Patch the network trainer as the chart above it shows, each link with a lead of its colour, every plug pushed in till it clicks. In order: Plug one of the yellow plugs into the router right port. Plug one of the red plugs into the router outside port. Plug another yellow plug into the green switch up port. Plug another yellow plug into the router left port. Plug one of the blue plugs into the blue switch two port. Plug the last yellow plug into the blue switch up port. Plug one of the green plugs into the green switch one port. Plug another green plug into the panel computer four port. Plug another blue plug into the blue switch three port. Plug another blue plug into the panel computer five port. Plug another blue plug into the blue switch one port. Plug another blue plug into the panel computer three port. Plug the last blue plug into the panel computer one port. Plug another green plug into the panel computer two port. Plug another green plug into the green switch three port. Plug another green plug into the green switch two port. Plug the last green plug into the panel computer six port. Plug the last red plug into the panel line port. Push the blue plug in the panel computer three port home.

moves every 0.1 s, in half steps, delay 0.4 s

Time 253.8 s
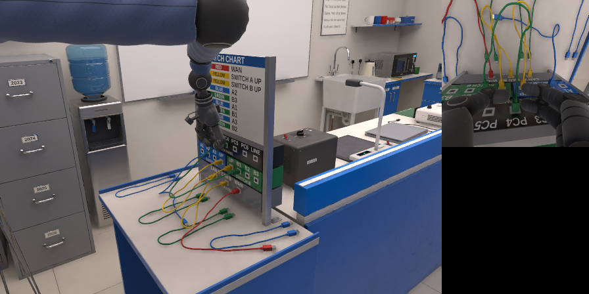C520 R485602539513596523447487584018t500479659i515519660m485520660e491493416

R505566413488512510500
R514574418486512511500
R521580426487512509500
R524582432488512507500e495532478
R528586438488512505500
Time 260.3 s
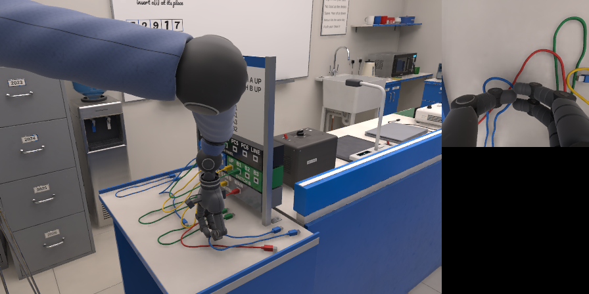C520 R484656477500600501447499585000t500491658i515506660m485506659e488516384

R466496455500450500500
R466498457500450500500e495486469
R465502454500450500500
R462508450497450501500
R458516449497454501500
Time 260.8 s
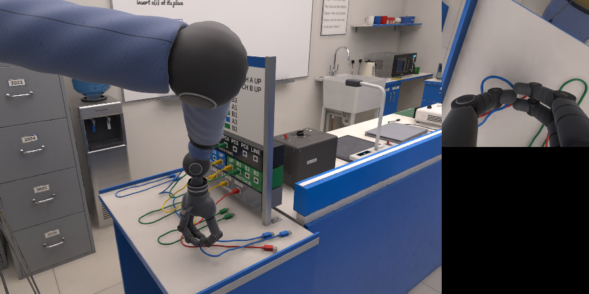C520 R475655465500600500413500550000t500491658i515505660m485506659e487511375

R464524456500468500500
R472530462500484500500
R482528478
R489522490
hold
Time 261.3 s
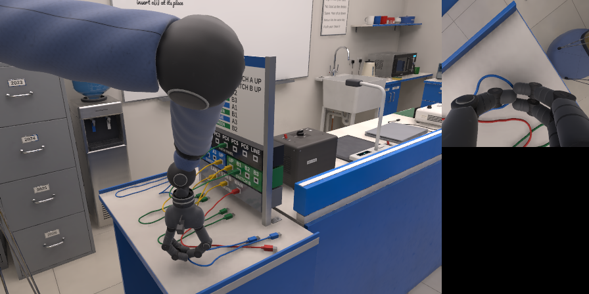C520 R466657452500600500400500508000t500491658i515505660m485505659e486509366

R499500502
hold
hold
hold
Rt500505495i500497496m500498497
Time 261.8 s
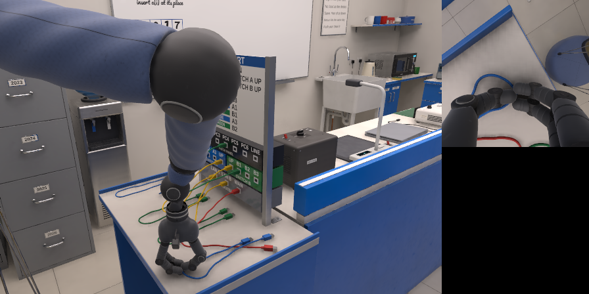C520 R463664448500600500400500504000t500491658i515505660m485505659e484513363

Rt500492499i500510499m500511500
Rt500483501i500519500m500519501
Rt500482502i500519502m500519502
Ri500512501
Rt500496500
Rm500501500
hold
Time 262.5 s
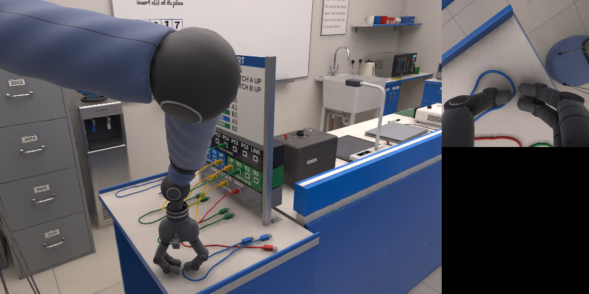C520 R463664448500600500400500504016t500480658i515518659m485518660e484513363

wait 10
R497494501
R497490501
R497482501e502486492
R497472501e502482492
R496466500e500482487
R496466498e498486486
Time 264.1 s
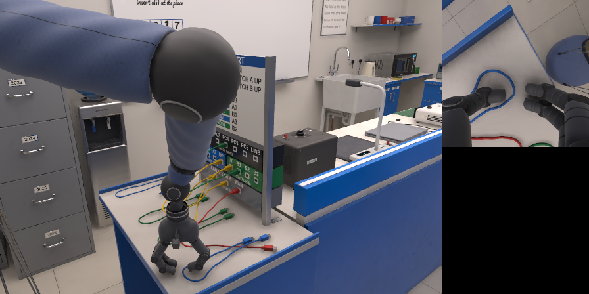C520 R463663448500600500400500504030t500473659i515526660m485526660e484512363

R498472499e500484491
R497482501
hold
hold
hold
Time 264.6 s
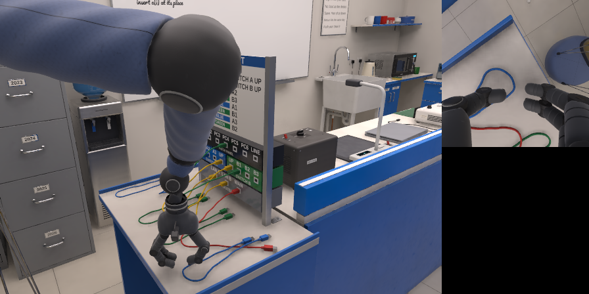C520 R463657448500600500400500504030t500473659i515526660m485526660e484508361

R509482509501502498500t500502500i500499500m500499500
R523468518501506498500t500506497i500496498m500495498
R539460530503516495500t500502499i500499499m500498499
R554460540504530491500t500506498i500496498m500495498
R566462548507544490500t500500502i500499501m500500501
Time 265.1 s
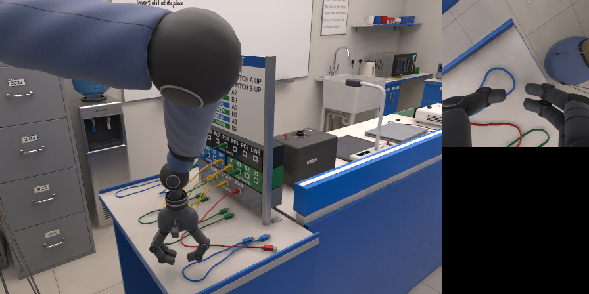C520 R463655448500600500400500504030t500473659i515526660m485526660e484507361

R574466554509552486500t500501500i500498500m500498500e507490517
R577472556511558486500t500498501i500500501m500501501e507494521
R579478556514560485500i500500501e506500519
R578488554516560486500e504514520
R578496554518556486500e504516524
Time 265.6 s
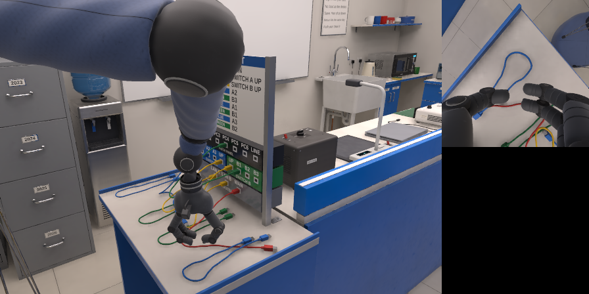C520 R478645458507600503405505530021t500478658i515522659m485522659e485504362

R571504550516546490500
R562512546513536491500
R544522533508522493500
R528524520504512495500
R513518511
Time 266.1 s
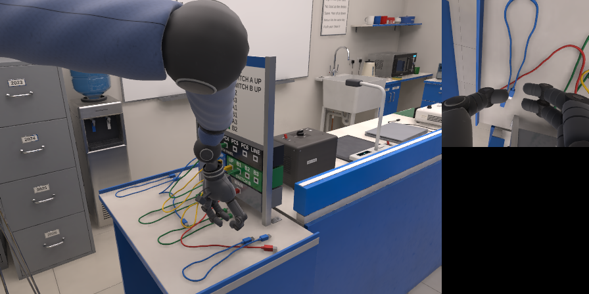C520 R500642473521597509435507575023t500477658i515522660m485522660e487504370

R501512503
R497504501
hold
R497498501
hold
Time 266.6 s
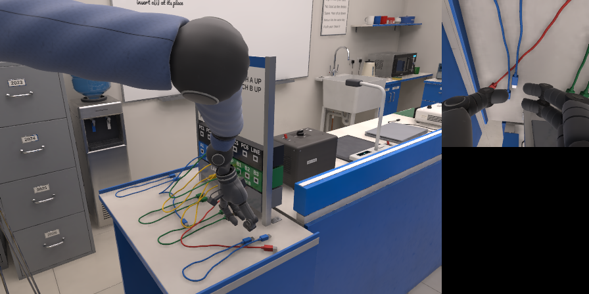C520 R509648480526596510447505585023t500477658i515522660m485522660e488509376

hold
hold
R497504501500502500500
R499514502
R499526502499504502500
R499534502499506502500e500518518
